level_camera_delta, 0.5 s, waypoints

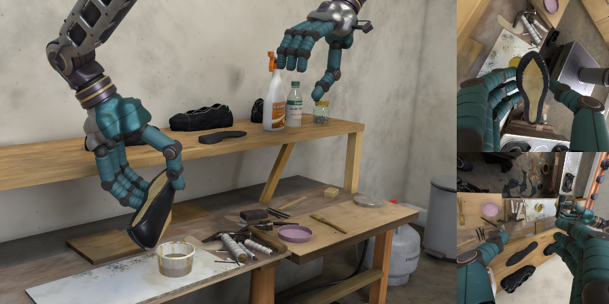R 216 106 1367, -47 80 -36, -59 -60 -54, 116, tips 0 -78 232, 37 66 234, 0 66 234, -37 66 234. L -154 346 1080, 50 86 11, 83 -43 -34, 76, tips 0 53 231, 37 -47 234, 0 -51 234, -37 -39 235. Camera 587, 1 23 97, 100 -3 0

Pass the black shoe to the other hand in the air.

R501499472478499527484t500512500i500496500m500496500r500496500 L549440535503482462486t500473493i500514497m500515497r500515496
